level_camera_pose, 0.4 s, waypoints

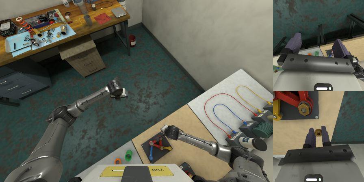R 237 832 -36, 0 100 0, -63 0 78, 20. L -124 661 215, 0 100 0, 100 0 1, 94. Base. Camera 927, 0 93 37, 100 0 0
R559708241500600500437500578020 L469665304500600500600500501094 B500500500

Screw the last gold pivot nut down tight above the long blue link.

R541705224500600500400500500013
